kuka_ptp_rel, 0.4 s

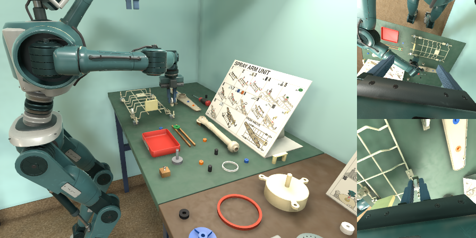R joints 86 8 -95 70 -92 83 -20, 519 0 76, 1 0 -100, 99 -13 1, 15. L joints 141 3 -93 65 -42 111 -109, 351 -27 493, 0 2 -100, -1 100 2, 110. Torso joints 389. Base. Camera 135 -998 466, 35 84 -42, 92 -39 0

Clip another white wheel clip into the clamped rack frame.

R: PTP_REL {A1 -0.93, A2 -0.17, A3 -0.71, A4 2.61, A5 -0.90, A6 -1.04, A7 -3.22}
R: GRIP(0.0)
